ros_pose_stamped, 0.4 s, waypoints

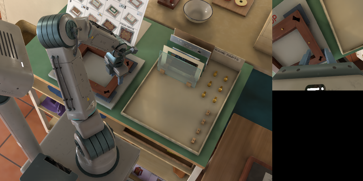R 414 130 90, 1 0 -100, -40 -92 0, 46. Base. Camera -280 -302 1319, 47 23 -85, 49 -87 4
pose: {position: {x: 0.4141, y: 0.1297, z: 0.0901}, orientation: {x: 0.979, y: -0.206, z: 0.003, w: 0.000}}
gripper: {position: 0.0461}
base: {forward: 0.0000, left: 0.0000, turn_left: 0.000}

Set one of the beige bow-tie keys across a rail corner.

pose: {position: {x: 0.3940, y: -0.0167, z: 0.0899}, orientation: {x: 0.918, y: -0.396, z: 0.002, w: 0.004}}
gripper: {position: 0.0341}
